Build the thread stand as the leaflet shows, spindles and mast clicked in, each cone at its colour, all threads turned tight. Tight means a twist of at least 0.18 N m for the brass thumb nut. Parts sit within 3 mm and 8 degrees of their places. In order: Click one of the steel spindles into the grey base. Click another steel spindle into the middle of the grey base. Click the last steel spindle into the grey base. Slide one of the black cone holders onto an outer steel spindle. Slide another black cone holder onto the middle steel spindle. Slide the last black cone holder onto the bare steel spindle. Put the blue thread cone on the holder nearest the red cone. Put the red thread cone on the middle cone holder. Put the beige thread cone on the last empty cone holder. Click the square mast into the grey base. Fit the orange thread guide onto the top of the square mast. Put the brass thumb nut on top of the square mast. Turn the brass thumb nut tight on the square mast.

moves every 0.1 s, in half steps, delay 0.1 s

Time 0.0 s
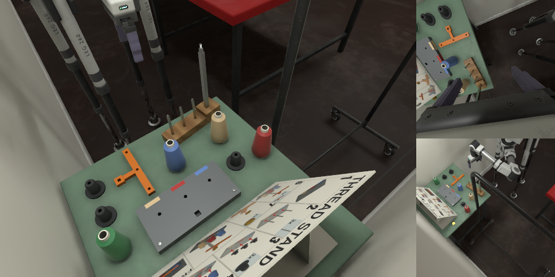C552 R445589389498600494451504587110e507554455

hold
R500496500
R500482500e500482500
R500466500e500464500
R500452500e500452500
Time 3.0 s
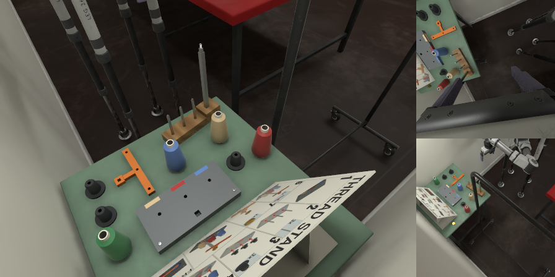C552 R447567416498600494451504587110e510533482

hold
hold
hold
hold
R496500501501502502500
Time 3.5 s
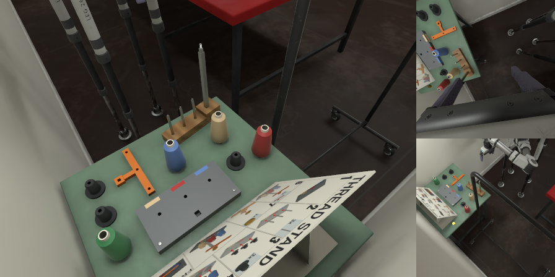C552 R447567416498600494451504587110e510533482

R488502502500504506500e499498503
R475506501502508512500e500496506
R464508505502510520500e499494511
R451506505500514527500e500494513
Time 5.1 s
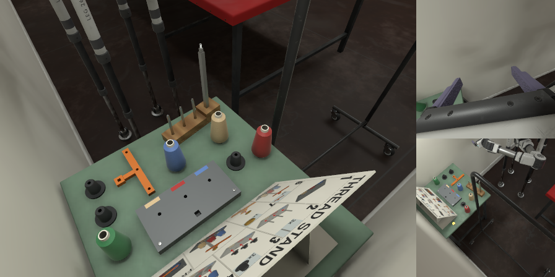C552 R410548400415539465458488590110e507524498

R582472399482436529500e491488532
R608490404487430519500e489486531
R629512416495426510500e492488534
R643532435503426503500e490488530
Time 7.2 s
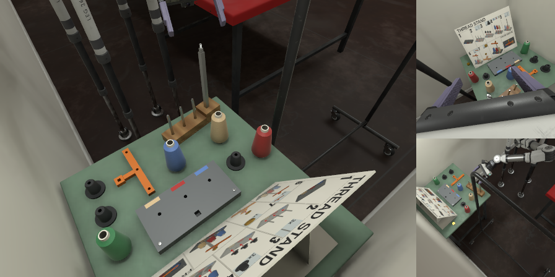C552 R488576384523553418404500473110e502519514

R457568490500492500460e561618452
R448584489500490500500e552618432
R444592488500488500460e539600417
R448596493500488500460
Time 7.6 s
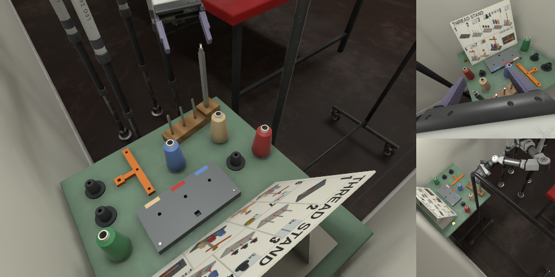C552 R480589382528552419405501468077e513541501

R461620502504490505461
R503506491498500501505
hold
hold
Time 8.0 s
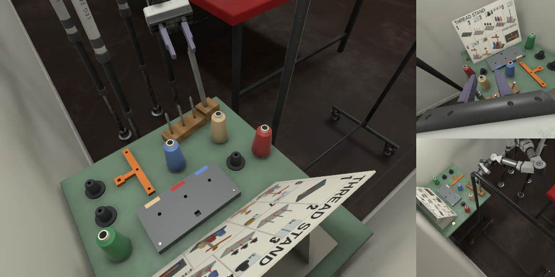C552 R478590383533550420407506465032e513540498

R501498496
hold
hold
hold
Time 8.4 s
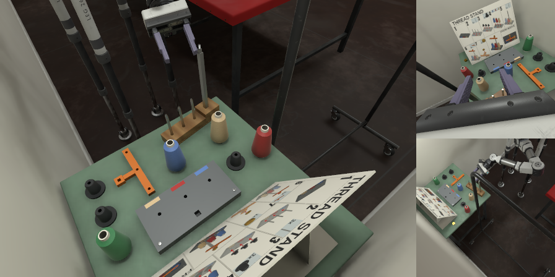C552 R478591381532550420406504465065e513541498

hold
hold
hold
hold
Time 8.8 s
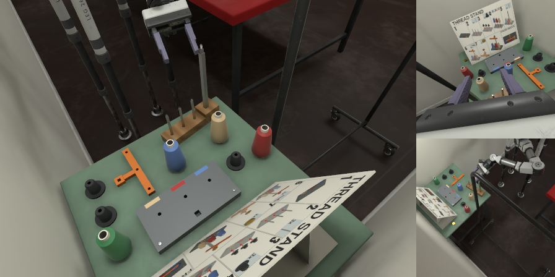C552 R478590381532550419406504465065e513541498

hold
hold
hold
hold
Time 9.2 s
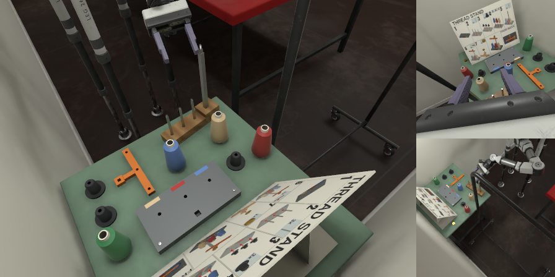C552 R478590381532550419406504465065e513541498

hold
hold
hold
hold
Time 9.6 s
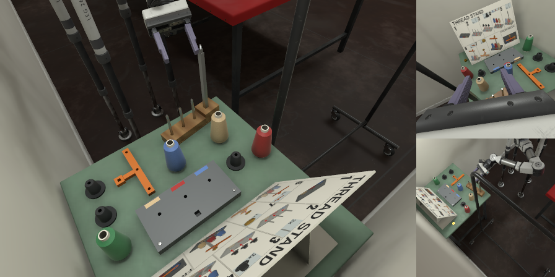C552 R478590381532550419406504465065e513541498

hold
hold
hold
hold
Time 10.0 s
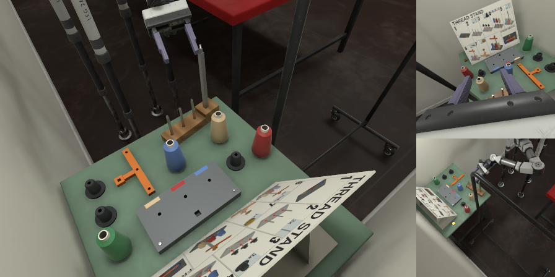C552 R478590381532550419406504465065e513541498

hold
hold
R500500500500500500467
hold
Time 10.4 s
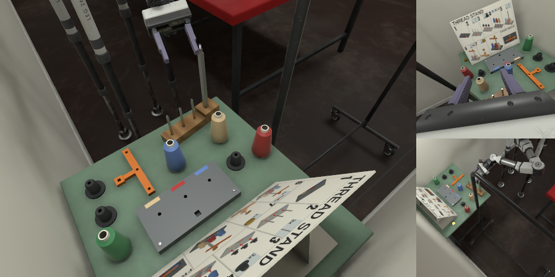C552 R478590381532550419406504465065e513541498

hold
hold
hold
hold
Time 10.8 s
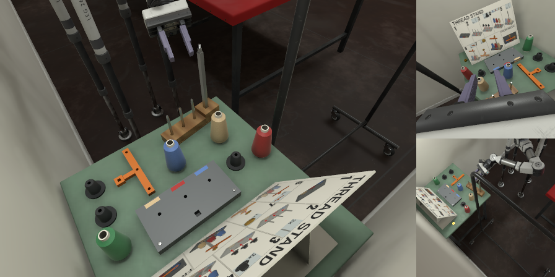C552 R478590381532550419406504465032e513541498

hold
hold
hold
hold
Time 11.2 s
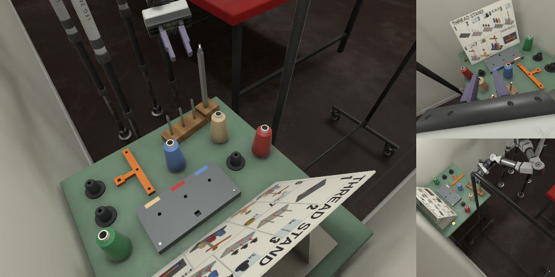C552 R478590381532550419406504465032e513541498

hold
hold
hold
hold
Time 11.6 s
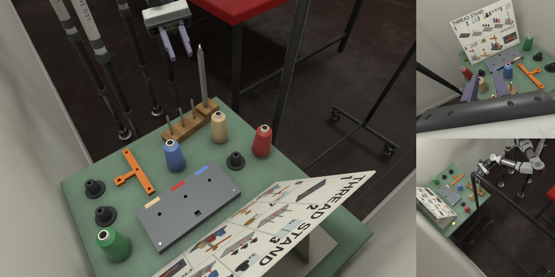C552 R478590381532550419406504465032e513541498

R499524504
R498552507498498501500
R499584511496496501500
R500604513494496502500
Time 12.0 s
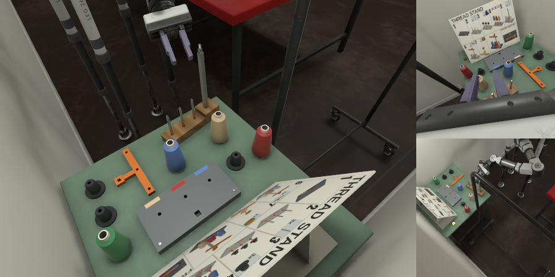C552 R478600383533549419407503464032e514550497

R498614515494494502500
R498614515496494499500
R498608515496496499500
R500598513496496501500
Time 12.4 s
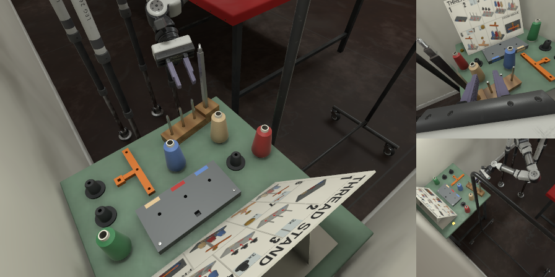C552 R478620385536546419408502461032e514571498

R499576511496496501500
R498552507
R499526504
hold
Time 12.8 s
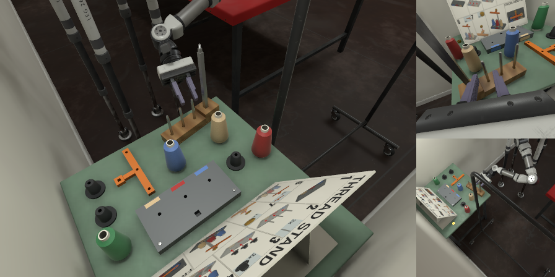C552 R477634387537544418409500459032e513581499

hold
hold
hold
R507506487
R513512473
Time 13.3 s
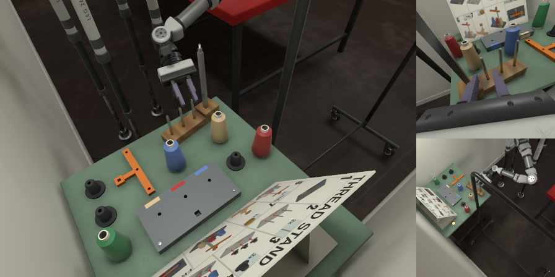C552 R477635387537544418409500459032e513581498

R516516464
R514514464
R512510471
R511508480
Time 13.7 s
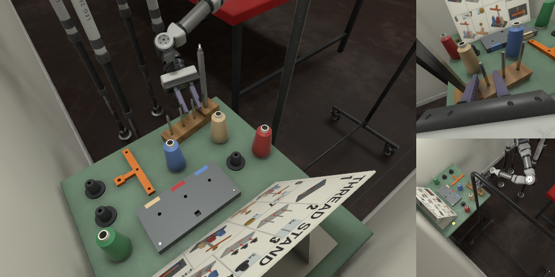C552 R481638380537544418409500459032e512582493

hold
R501502497
R500500500
R500500500500500500468
hold
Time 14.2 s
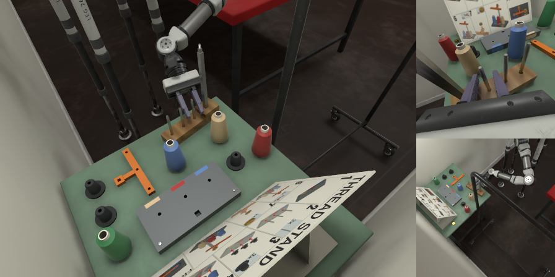C552 R481638378537544418409500459032e512582493

hold
hold
hold
hold
hold
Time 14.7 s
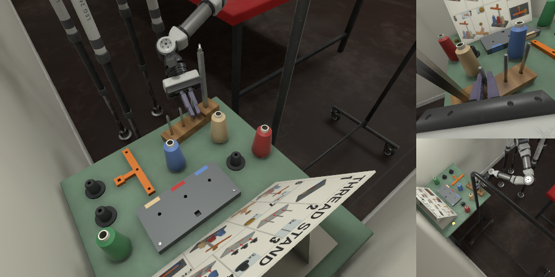C552 R481638378537544418409500459007e512582493

hold
R500488500
R500468500
R500442500
R498422501500504500500
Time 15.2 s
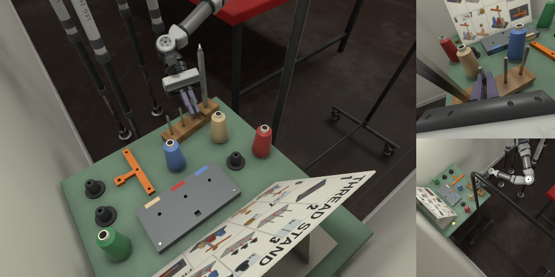C552 R481634378537544418409500459006e513578493

R494406502500508500500
R491394505500512500500e507416523
R487388506500514500500
R487388506498516501500
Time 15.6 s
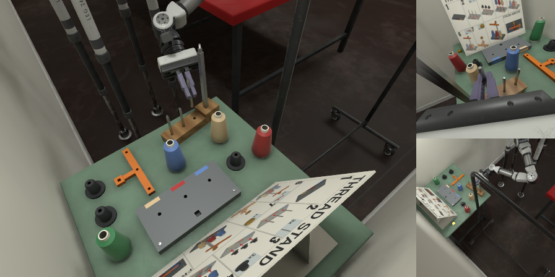C552 R480615379532545416407500464006e515561497

R488390502498516501500
R491394497500518500500
R493408485500522500500
R497430470500528500500
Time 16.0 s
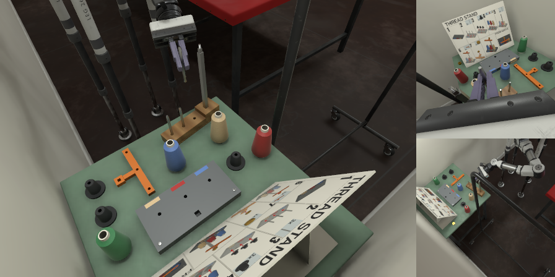C552 R478592379521545413403500476006e512539503

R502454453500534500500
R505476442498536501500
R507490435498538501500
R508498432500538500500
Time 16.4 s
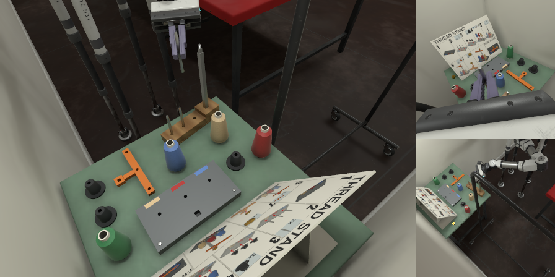C552 R478584369500544410400499500006e509529500

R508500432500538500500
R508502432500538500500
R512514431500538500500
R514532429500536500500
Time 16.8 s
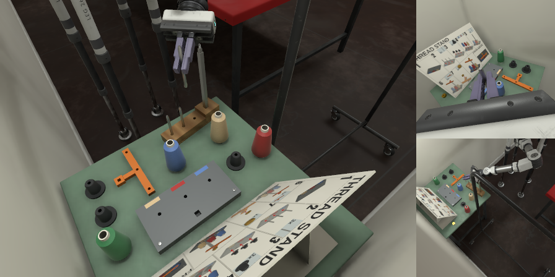C552 R480585352473544415405500530007e505520483

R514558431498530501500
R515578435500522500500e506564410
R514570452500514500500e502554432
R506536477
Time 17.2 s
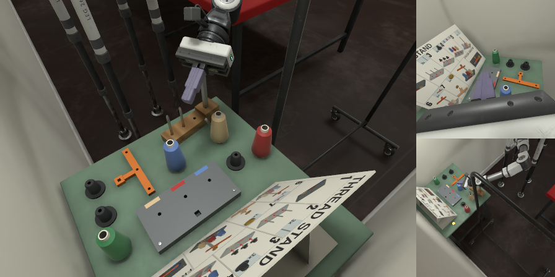C552 R483596340459544420411499545000e505530465

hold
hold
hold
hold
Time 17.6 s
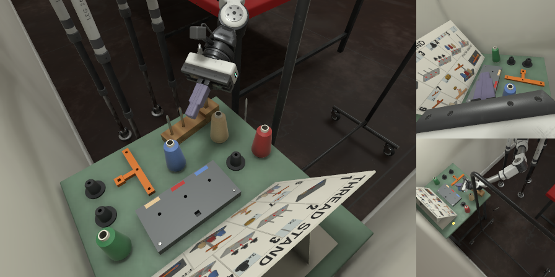C552 R483599339458544420411500547000e505531465

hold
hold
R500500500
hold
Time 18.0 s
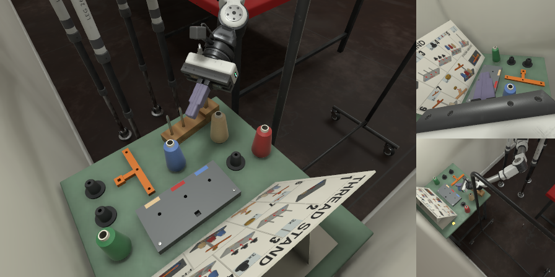C552 R483599339458544420411500546000e505531465

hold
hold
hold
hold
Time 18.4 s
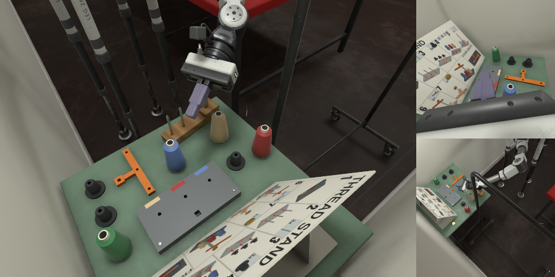C552 R483599339458544420411500546000e505531465

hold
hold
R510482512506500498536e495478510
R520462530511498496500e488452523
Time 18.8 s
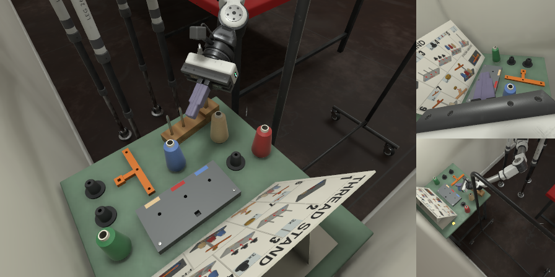C552 R483599339458544421411499546000e504530465

R532442551517496495500e478422538
R540436569523496493500e471414549
R549448585529496491500e483438568
R552468599531496491500e501472584
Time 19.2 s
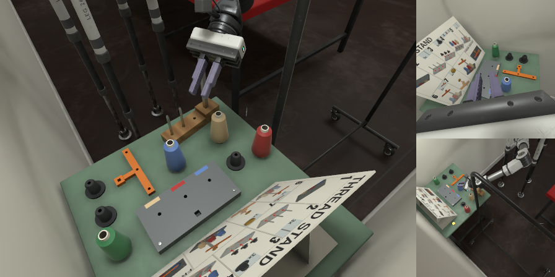C552 R490587350462556426410498544031e500515476

R554494607531494491500e510492587
R553512611529494491500e506496582
R549526611527496492500e503500572
R547530611527496492500e500500567
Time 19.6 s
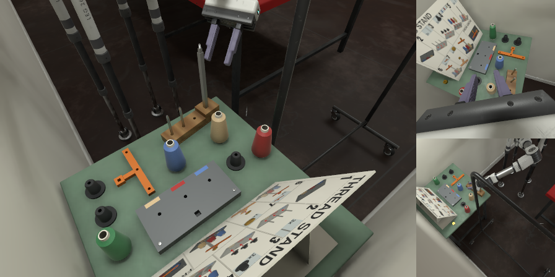C552 R501586372469572438408495540036e502513493

R545534612527496492500e499500563
R545534612527496492500e497502559
R544536610527496494500e499510559
R544538610529496493500e501520558
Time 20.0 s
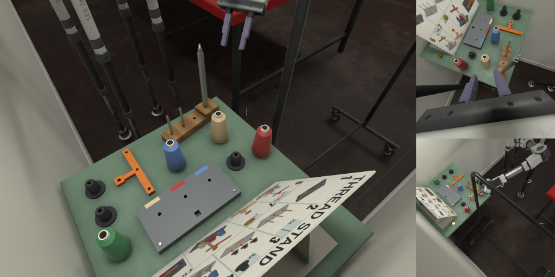C552 R511593394476584451407494536036e501514506

R546542609529496491500e505530557
R544546608531496491500e506536555
R541552607531494491500e508540548
R541556605532494490500e510546545
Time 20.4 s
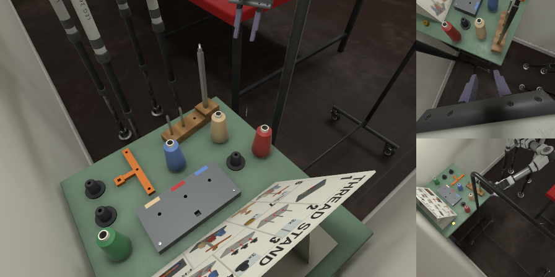C552 R520602417482593469405493532036e502521518

R540560603532494490500e511552543
R538562601532494490500e512560538
R535568600534494489500e510560532
R535570598534494489500e507540517
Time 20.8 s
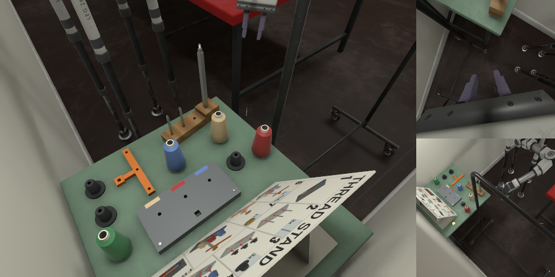C552 R528614438490599490404493526036e505533526

R534572596536494489500e504514501
R533570594536494487500
R533570594536494487500
R533568594534494489500
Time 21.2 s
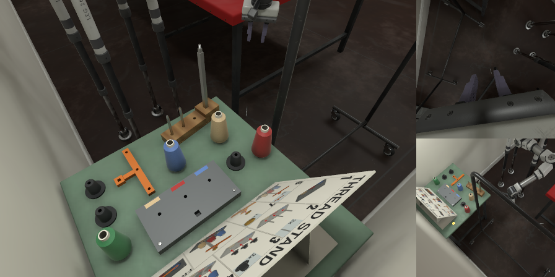C552 R535629458499599515402496520036e506535525

R532564591532496490500
R527558582529496491500
R521546562523496493500
R513530542517498495500
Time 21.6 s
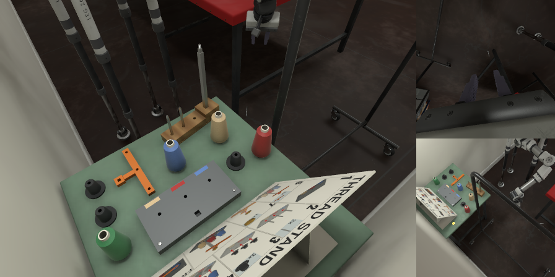C552 R542642476504593536401498516036e508539523

R508514520
hold
hold
hold
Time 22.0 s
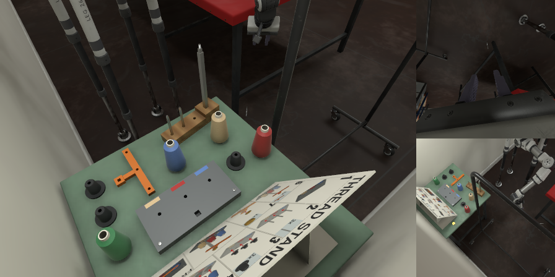C552 R543645480506591541401499515036e508540522

B501498503
B505491510
B510481521
B515472531
B519467537
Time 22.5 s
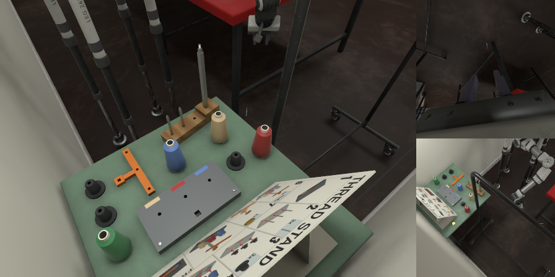C552 R544645481504591541401499511036e507540521

B520465539
B519467538
B516472532
B512480523
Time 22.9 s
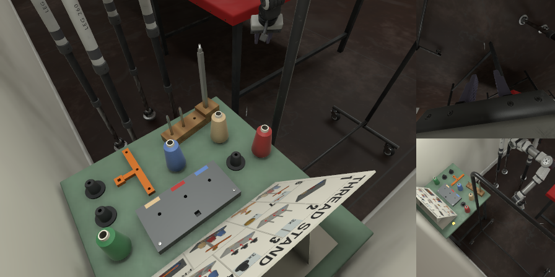C552 R546645483499591541400499500036e504540520

B506490512
hold
hold
hold
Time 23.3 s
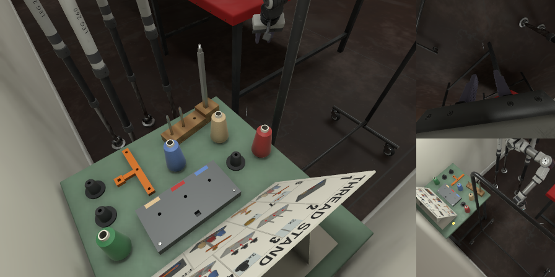C552 R546645484498591541400499497036e504540519

hold
hold
hold
hold
R500502500
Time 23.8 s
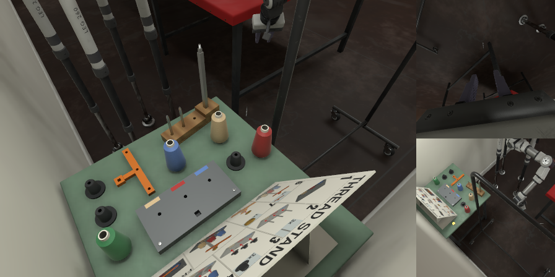C552 R546645484498591541400499497036e504540519

R500508500e500508500
R500514500e500514500
R500522500e500522500
R500526500e500528500
